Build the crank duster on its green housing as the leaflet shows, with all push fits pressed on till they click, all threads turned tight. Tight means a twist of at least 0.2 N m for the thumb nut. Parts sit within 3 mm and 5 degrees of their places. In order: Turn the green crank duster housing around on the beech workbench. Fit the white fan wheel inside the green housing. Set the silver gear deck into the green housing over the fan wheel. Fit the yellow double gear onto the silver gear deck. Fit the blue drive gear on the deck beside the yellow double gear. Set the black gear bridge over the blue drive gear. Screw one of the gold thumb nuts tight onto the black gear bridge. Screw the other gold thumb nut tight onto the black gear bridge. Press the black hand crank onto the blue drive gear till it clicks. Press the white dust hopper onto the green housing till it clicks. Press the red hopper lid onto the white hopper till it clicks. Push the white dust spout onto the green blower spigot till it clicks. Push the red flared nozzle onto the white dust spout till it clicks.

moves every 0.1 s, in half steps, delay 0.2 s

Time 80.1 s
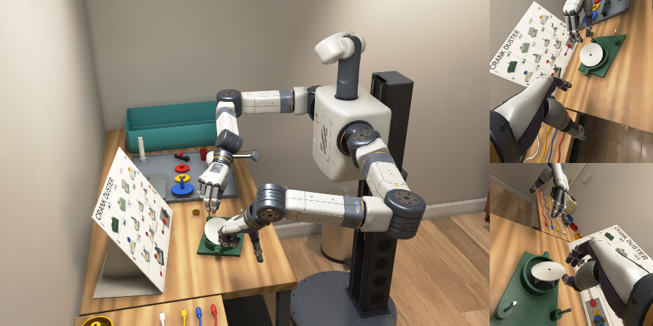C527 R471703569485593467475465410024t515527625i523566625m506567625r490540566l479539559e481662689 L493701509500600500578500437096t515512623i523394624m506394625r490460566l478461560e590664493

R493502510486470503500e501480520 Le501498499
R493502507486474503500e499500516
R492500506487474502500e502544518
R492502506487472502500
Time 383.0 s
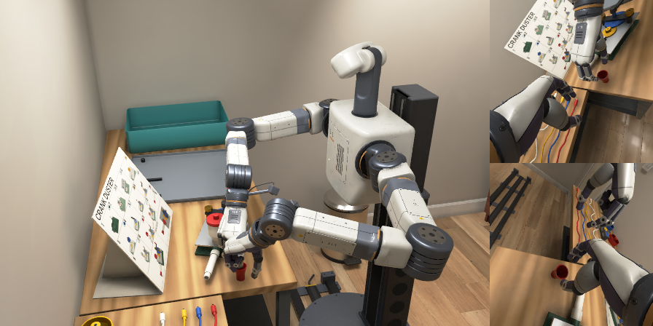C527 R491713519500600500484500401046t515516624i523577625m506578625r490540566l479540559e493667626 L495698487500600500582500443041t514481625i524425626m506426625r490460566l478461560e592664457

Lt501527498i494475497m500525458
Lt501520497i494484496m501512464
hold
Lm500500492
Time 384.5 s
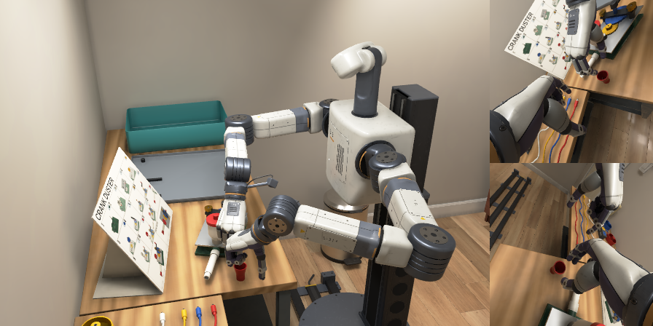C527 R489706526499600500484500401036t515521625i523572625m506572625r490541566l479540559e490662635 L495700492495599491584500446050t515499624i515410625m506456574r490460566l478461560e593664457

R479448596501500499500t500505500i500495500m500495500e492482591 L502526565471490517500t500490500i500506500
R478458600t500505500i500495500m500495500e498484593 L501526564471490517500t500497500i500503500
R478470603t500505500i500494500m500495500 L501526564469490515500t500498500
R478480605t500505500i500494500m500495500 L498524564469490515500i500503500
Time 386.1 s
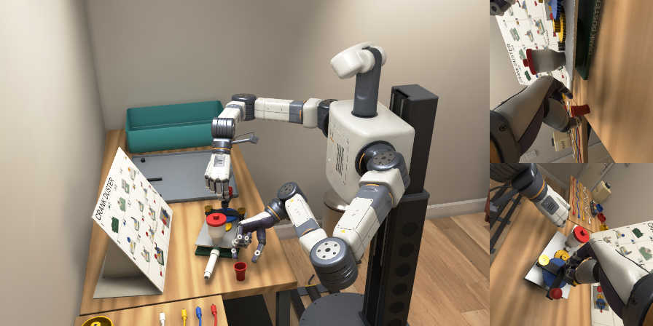C527 R479702582500600500484500401000t515542624i524550625m506551625r490541565l478540558e496665686 L494722529475564427595500467027t515482624i515424625m506456574r490460566l479461560e548686475

Rl501500498
Rr500501498
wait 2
L495508490
L491518481
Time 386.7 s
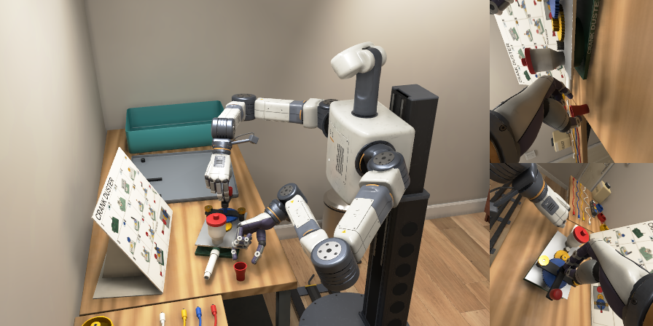C527 R479702582500600500484500401000t515542624i524551625m506551625r490541561l479540555e496665686 L494722528475564428595500467027t515482624i515424625m506456574r490460566l479461560e548686475

L491524472500498500500
L492526471t500495500i500505500
L492526473
L492520476t500495500i500505500
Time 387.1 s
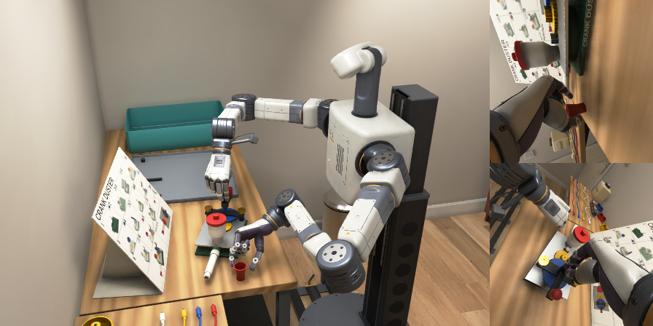C527 R479702582500600500484500401000t515542624i524551625m506551625r490541561l479540555e496665686 L492726523476564427595500468026t515481624i515425625m506456574r490460566l479461560e553686472

L495510487t500499500i500501500
L498504496t500496499i500505499m500500499r500500499l500500499
Lt500498500i500502500m500500501r501500500l500499500
Lt500497499i500505499m500500499r500500499l500500499
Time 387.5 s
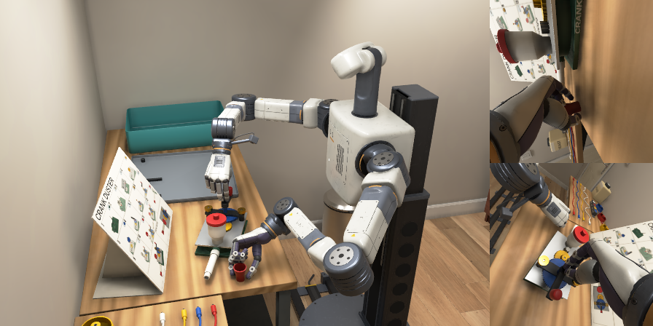C527 R479702582500600500484500401000t515542624i524551625m506551625r490541561l479540555e496665686 L491729520476564427595500468019t515477624i515429625m506457574r490460566l479461560e555686471

Lt500498501i500503501m500500501r500500501l500500501
Lt500497500i500504500
Lt500498501i500503501
Lt499496500i500505500
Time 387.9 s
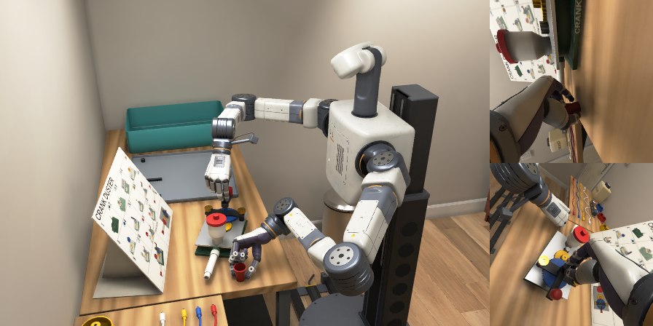C527 R479702582500600500484500401000t515542624i524551625m506551625r490541561l479540555e496665686 L491729520476564427595500468013t515474624i515434626m506457574r490460566l479461560e555686471

Li500505500l500500499
Lt500495500i501507500
Lt501495499i501507498m500500499r500500499
Lt502489497i502512496m500500497r500500497l501500498
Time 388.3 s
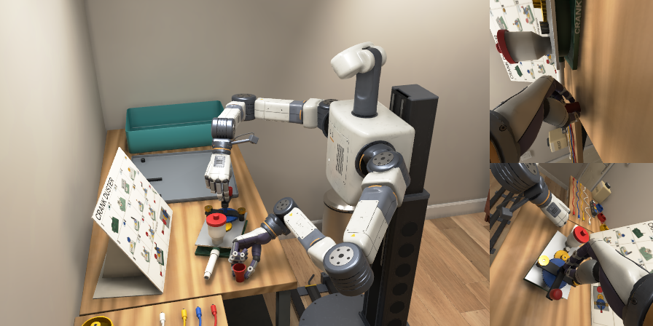C527 R479702582500600500484500401000t515542624i524551625m506551625r490541561l479540555e496665686 L491729520476564427595500468010t515472625i515437626m506457575r490460567l478461560e555686471

Lt502483495i502516494l501500497
Li502514495m500500497r500500497
Lt501482495i502516495m500500497r500500497l501500497
Lm500500497r500500497
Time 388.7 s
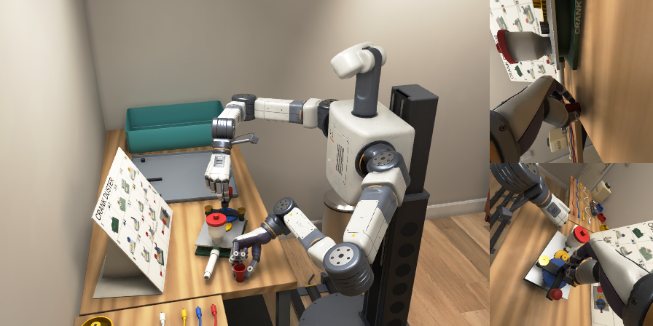C527 R479702582500600500484500401000t515542624i524551625m506551625r490541561l479540555e496665686 L491729520475564427595500468008t515471624i515439626m506456572r490460563l479461557e555686471

Lm500500497r500500497l501499498
Lm500500497r500500497l500500498
L500498500
L500484500m500500497r500499497l500500498
L500466500
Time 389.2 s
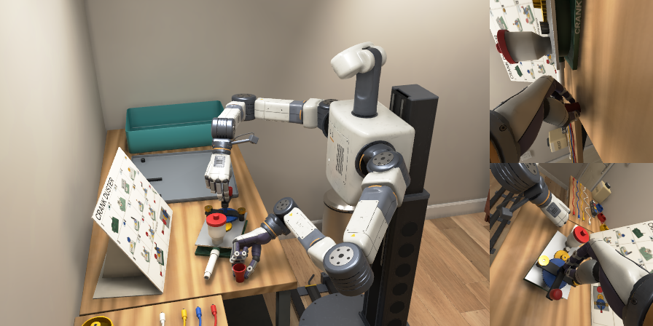C527 R479702582500600500484500401000t515542624i524551625m506551625r490541561l479540555e496665686 L491729520476564427595500468008t515470625i515439626m506456568r490460560l479461554e555686471

L499440499503500500500m500500497l500499499e497466492
L496420496507500498500e498456490
L491412495513498495500t502483495m500499498r499499499l500499499e502454486
L487416491521498492500e509454487
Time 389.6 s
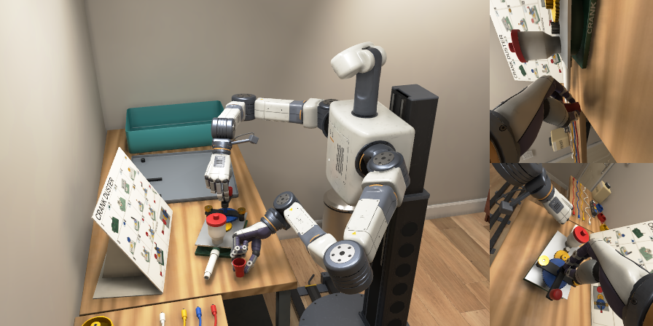C527 R479702582500600500484500401000t515542624i524551625m506551625r490541561l479540555e496665686 L491720520475565428595500468008t515470625i515439626m507456565r490459557l479460552e555680469

L481434488528498491500
L480456484531496490500r500498499l500499499
L480470484534496490500
L478478482536496490500
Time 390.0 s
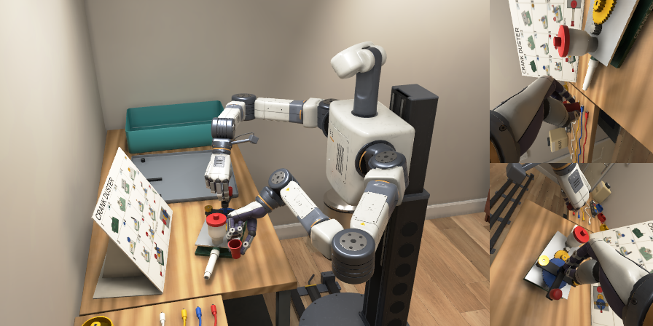C527 R479702582500600500484500401000t515542624i524551625m506551625r490541561l479540555e496665686 L488705519481578440595500469008t515470625i515439626m507455563r490459557l478459551e558673466

L478484482536496490500
L478488482534496490500
L477490484535496492500
L477492484535498492500
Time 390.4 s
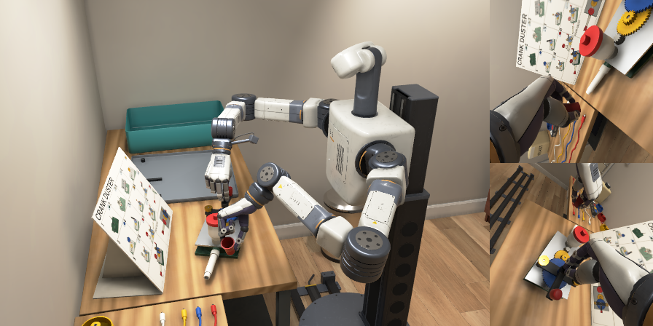C527 R479702582500600500484500401000t515542624i524551625m506551625r490541561l479540555e496665686 L484701516489592462596500472008t515470625i515439626m507455563r490457556l478458551e564671463

L478494482535498492500
L481498482535496492500
L480500484535496492500
L478498482535496492500
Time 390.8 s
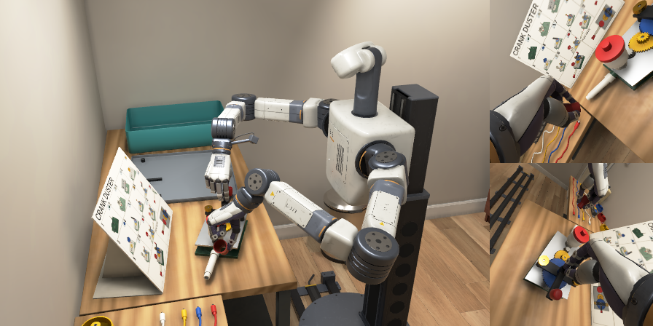C527 R479702582500600500484500401000t515542624i524551625m506551625r490541561l479540555e496665686 L479699513496599486597500475008t515470625i515439626m507455563r490457556l478458551e567671462

L478500482535496492500
L478502482537496493500
L478506482535496494500
L478508482534496493500e503508500
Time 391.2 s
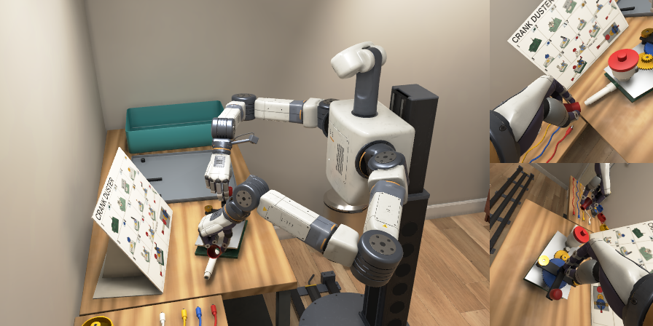C527 R479702582500600500484500401000t515542624i524551625m506551625r490541561l479540555e496665686 L475699511503599513597500477008t515470625i515439626m507455563r490457556l478458551e568673462

L480512484535496494500
L480516484535496494500
L480524484537496493500
L480534484534496493500
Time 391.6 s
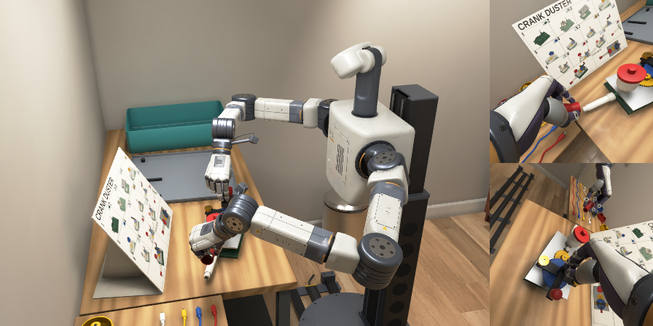C527 R479702582500600500484500401000t515542624i524551625m506551625r490541561l479540555e496665686 L470701508507592539598501481008t515470625i515439626m507455563r490457556l478458551e568676462

L483560486530498495500
L487580491523498496500
L493588499514498497500
L497580506507498498500
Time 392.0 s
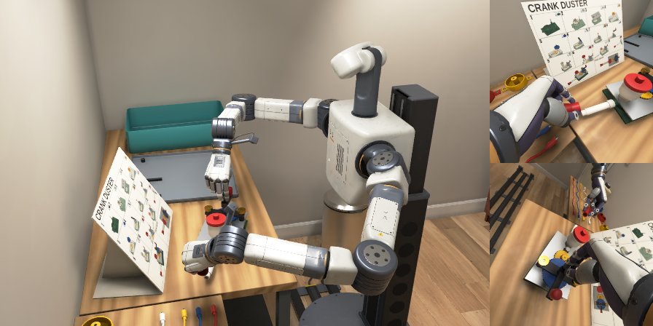C527 R479702582500600500484500401000t515542624i524551625m506551625r490541561l479540555e496665686 L466710506510580559598501483008t515470625i515439626m507455563r490457556l478458551e566684465

L500556511503500500500
L502532510
L502514510
L502508507500500500500
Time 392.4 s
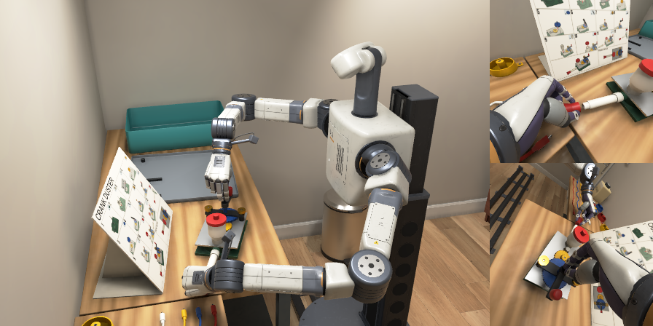C527 R479702582500600500484500401000t515542624i524551625m506551625r490541561l479540555e496665686 L466725507511576564599500483008t515470625i515439626m507455563r490457556l478458551e566689467

L500504503
hold
L500500500
hold
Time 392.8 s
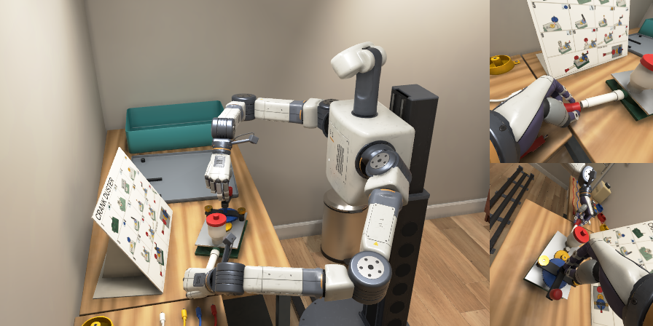C527 R479702582500600500484500401000t515542624i524551625m506551625r490541561l479540555e496665686 L466726508510576564599500483008t515470625i515439626m507455563r490457556l478458551e566690467

hold
Le500492497
L500496500503498500500
L500494500506498500500
L500496500507498498500
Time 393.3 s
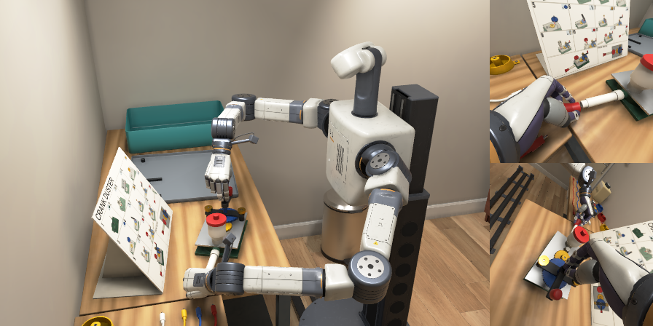C527 R479702582500600500484500401000t515542624i524551625m506551625r490541561l479540555e496665686 L466726508510576564599500484008t515470625i515439626m507455563r490457556l478458551e566689466

L500496500507498498500
L500496503506498500500
L500496506503498500500
L500498508
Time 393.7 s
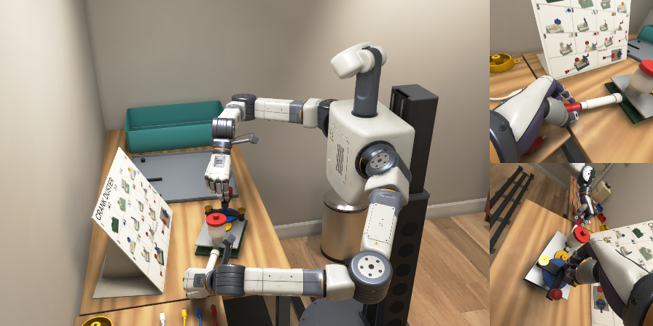C527 R479702582500600500484500401000t515542624i524551625m506551625r490541561l479540555e496665686 L466725509510573568599501485008t515470625i515439626m507455563r490457556l478458551e567690466

L502498510
L502500513
L502500513
L503500514501500499500
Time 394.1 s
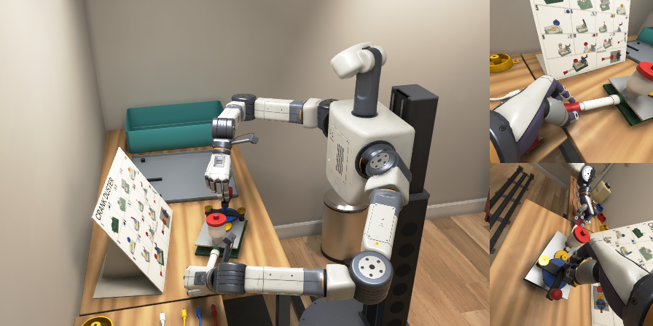C527 R479702582500600500484500401000t515542624i524551625m506551625r490541561l479540555e496665686 L466725511509573568599501486008t515470624i515439626m507455563r490457556l478458551e567690466

L503502514
L500500500500500500500
L498500496t505484495
hold
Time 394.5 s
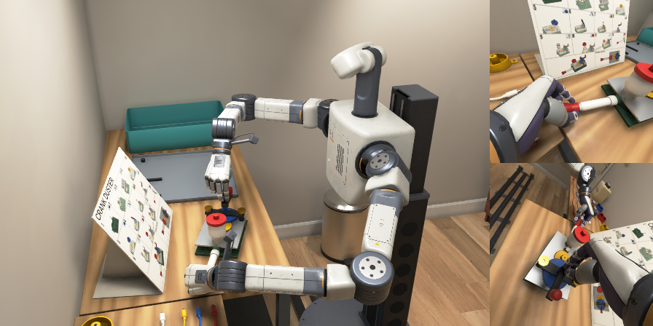C527 R479702582500600500484500401000t515542624i524551625m506551625r490541561l479540555e496665686 L467724512509572568599500486008t514470624i515439626m507455563r490457556l478458551e567690466

hold
hold
hold
R500510500 L500500500
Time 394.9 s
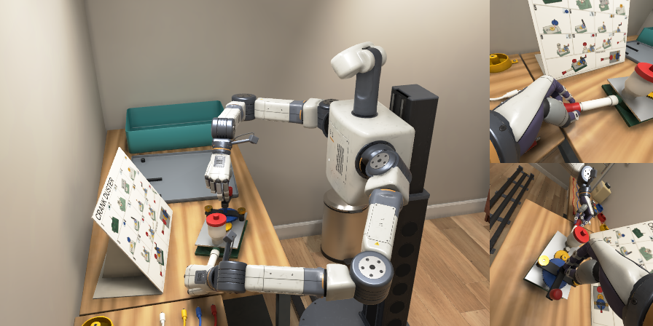C527 R479702582500600500484500401000t515542624i524551625m506551625r490541561l479540555e496665686 L466725511509572568599500486008t516470624i515439626m507455563r490457556l478458551e567690466

R500518500
R500522500 L500502503
R500528503t501506498i499495499m500498499 L502502507
R500530503t501508498i499494499m500497499r500500499l500501499 L500502511501502499500
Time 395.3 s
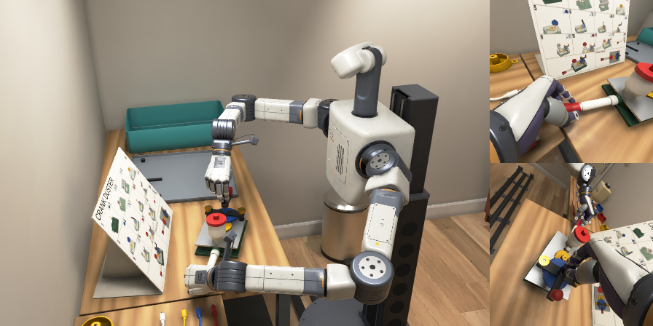C527 R479703582500600499484499401000t515541625i523550625m506550625r490541561l479540555e496666686 L467725512509573568599501486008t515470624i515439626m507455563r490457556l478458551e567690466

Rr500501498 L500504511
Rt501509497l500501499 L499504510
Rl500500499
hold
hold
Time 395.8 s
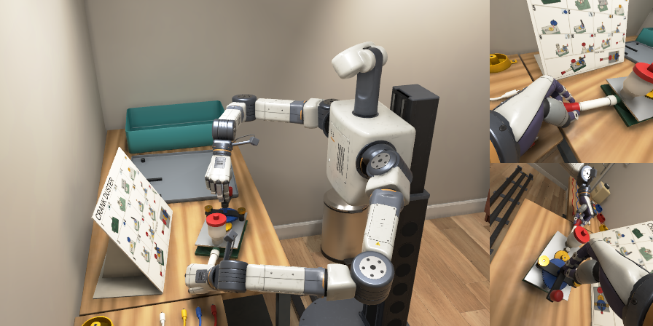C527 R479703581499600499484499401000t515539625i523547625m507549625r490542559l478541553e496666686 L467724512509572568599501486008t515470624i515438626m507455563r490457556l478458551e567690466

Lt501492498i501509497
Lt500499500i500501500
Lt500502500i500498500
Lt501504500i500496500
Lt501510500i500489499m500500502r500501502l500501501
Lt501510500i500488499m500499505r500503503l501502505
Lt500505500i500493499m500500507r500502506l500501504
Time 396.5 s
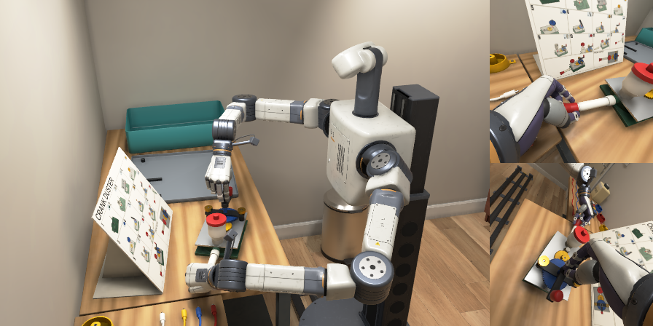C527 R479703582499600499484499401000t515539625i523547625m507549625r490542559l478540553e496666686 L467724513510572569599500485013t515473624i515435626m507455563r490457556l478458551e567690466

L497502500i500499500m500503509r500501504l501502504
L497502494t500502500i500498500m499502509l501501504
L495504485t500503500m499501509r500500502l501501504
L493506475500502500500i500498500m499499506r500500502
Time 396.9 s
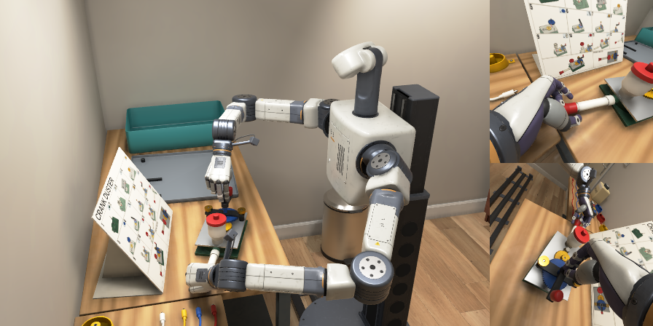C527 R479703582499600499484498401000t515539625i523547625m507549625r490542559l478540553e496666686 L467725514510572569599500485023t515480624i515426625m507457572r490460561l478461556e567690466

L492506471m500499504r500500502
L490506466501502499500m500499503r500500502l500500501
L492506465501502499500m501500500r500500502
L492506468m500500498r500500502
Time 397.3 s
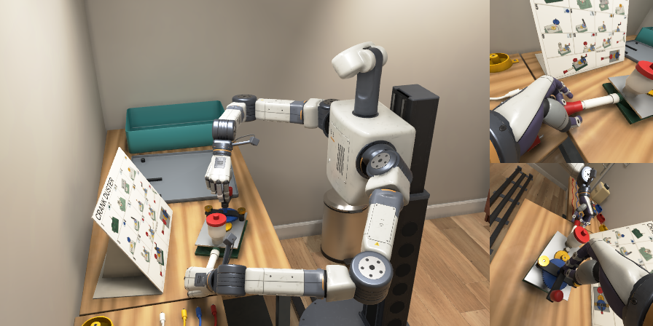C527 R479703582499600499484498401000t515539625i523547625m507549625r490542559l478540553e496666686 L466725508511572568599500484028t515483624i515423625m506457579r490460564l479461559e566691467

L493506472500502500500
L494504480m500501498
Lm500501498
Lm500500498
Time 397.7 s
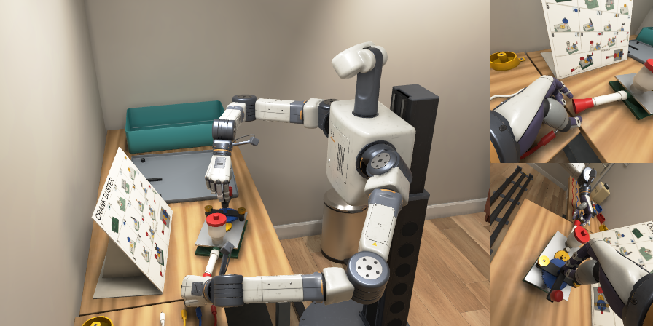C527 R479703582499600499484499401000t515539625i523547625m507549625r490542559l478540553e496666686 L465726502512572569599500483028t515483624i515424625m506457578r490460566l479461559e564691468

hold
Lm500500499
Lm500500499
hold
L494506497m500499499
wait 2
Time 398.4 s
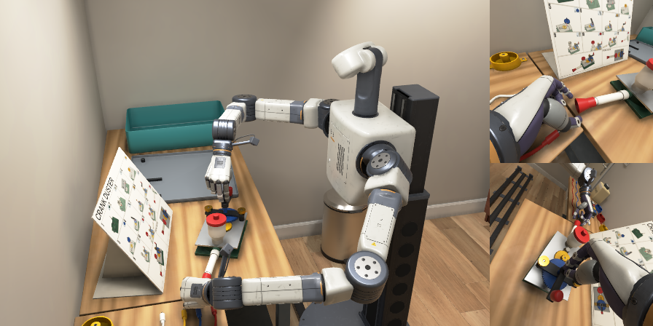C527 R479703582499600499484499401000t515539625i523547625m507549625r490542559l478540553e496666686 L465726501512572569599500483027t515483624i515424625m506457575r490460566l479461559e564691468

hold
L497502500497500500500t500489500i500511500
L497504500494500500500t500488500i500512500
L496504502494500500500t500488500i500513500
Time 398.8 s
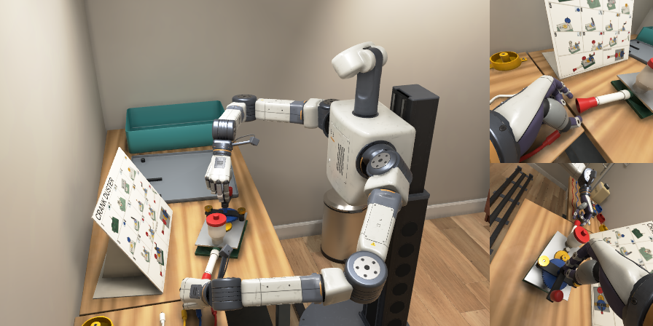C527 R479703582499600499484499401000t515539625i523547625m507549625r490542559l478540553e496666686 L465727501512572568599500483025t515481624i515426626m506456574r490460566l479461559e564691468

L496504502494500500500t500498499i500504499
L496504502494500500500t501489497i502513496m500500498r500500499l500499499
L496504502494500500500t500497500i500503500m500501500r500500501l501500500
L496502502494498500500t500499501
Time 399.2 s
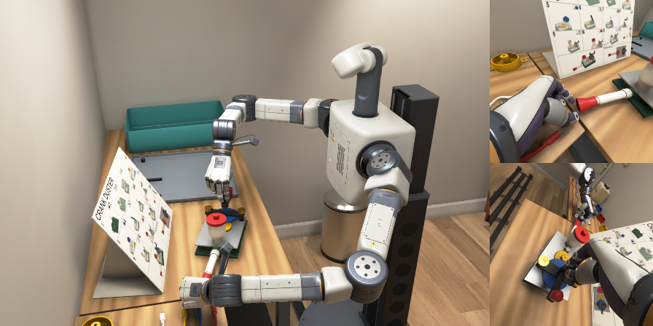C527 R479703582499600499484499401000t515539625i523547625m507549625r490542559l478540553e496666686 L465727501511575565599500483007t515470624i516439624m506456574r490460566l478461559e564690468

L497502500494498500500t499501502m500500501r500500501l500500501
L497504500t500492498i501508498m500500499r500500499l500500499
Lt500499500i500501500m500499500r500500499l500499500
L497502503i500498500l501500500
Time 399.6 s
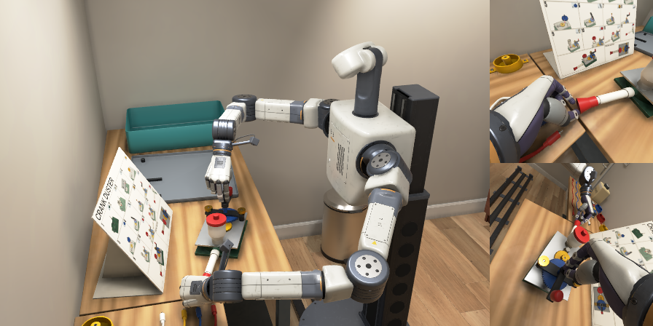C527 R479703582499600499484499401000t515539625i523547625m507549625r490542559l478540553e496666686 L465727501510578562599500484002t515466624i516441625m506457574r490460566l479461560e564690467

L499502504i499495501l500500501
L497502506
L497504506
hold
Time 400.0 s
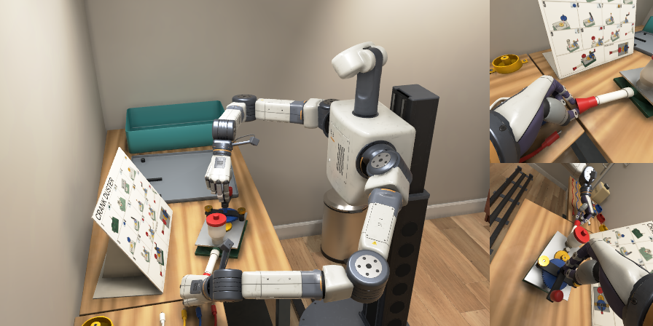C527 R479703582499600499484499401000t515539625i523547625m507549625r490542559l478540553e496666686 L465727502510578562599500484003t515466624i516440625m506456574r490460566l479461560e565690467

L499502504503500500500
L499502504504502498500
L499502504504502498500
L499500504504500498500
Lt502502501
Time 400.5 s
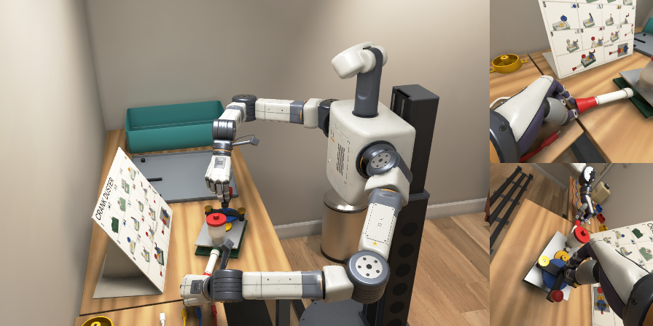C527 R479703581499600499484499401000t515539625i523547625m507549625r490542559l478540553e496666686 L465727502511577563599500483002t514465624i516440625m506456574r490460566l478461560e564690467

L499502504503500500500t502503501i500499501
L499502504504502498500
L497500506504502498500
L497500506504500498500i500498500
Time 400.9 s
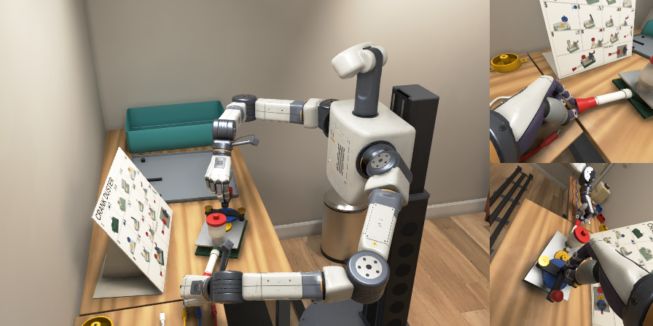C527 R479703581499600499484499401000t515539625i523547625m507549625r490542559l478540553e496666686 L465727502510575565599500484002t514465624i516441625m506456574r490460566l478461560e565690468

Lt503504501
L499500507504500498500
L499500507506502500500
Lt503504501
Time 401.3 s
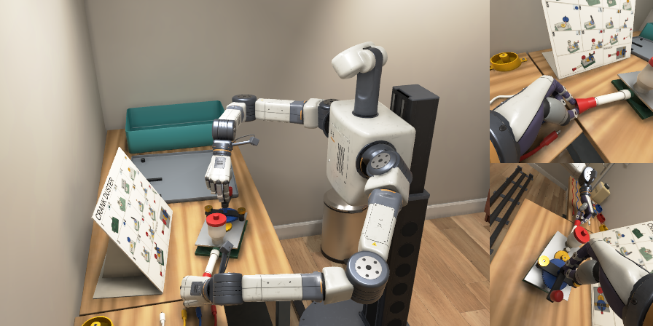C527 R479703581499600499484499401000t515539625i523547625m507549625r490542559l478540553e496666686 L465727502511574566599500484002t514465624i516441625m506456574r490460566l478461560e565691468

Li500497501
Lt502505501
Li499496501
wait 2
R499532504r500499502l501500501 L498500511i499495501
R499536504l501499502 L498500517
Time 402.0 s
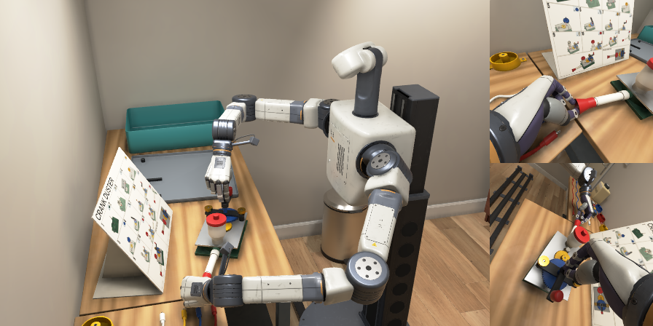C527 R479703581499600499484499401000t515539625i523547625m507549625r490542559l478540553e496666686 L465726502511573568599500484002t515466624i516441625m506456574r490460566l478461560e565691468

Rr500499503l501499503 L498502523t503506501
L498504526
hold
Rr500500501l500500501 Lt505508502
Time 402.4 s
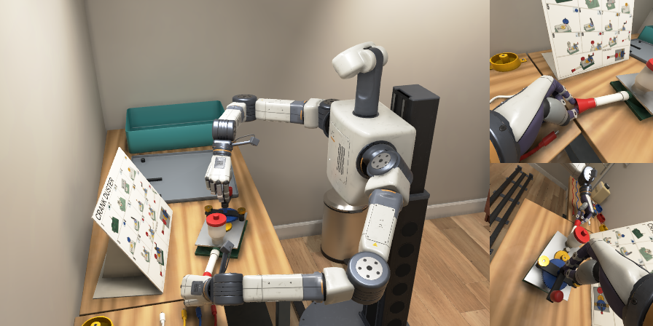C527 R479703581499600499484499401000t515539625i523547625m507549624r490541562l479539556e496666686 L465726503510573568599500484001t513465623i516440625m506456574r490460566l478461560e565691468

Lt505508502i499495501
hold
Lt505508502
R499530504 L496504510t506509503
